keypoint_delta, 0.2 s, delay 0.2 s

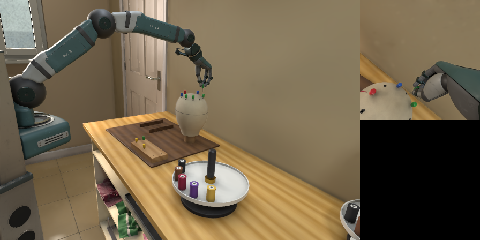R 116 200 1165, 0 100 -1, 86 0 51, 2, tips 15 39 124, 24 55 125, 6 57 125. Camera 1308, 1 32 95, 100 -3 0

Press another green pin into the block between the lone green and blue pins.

R499503501505501502498500498t501513495i498493497m500494497
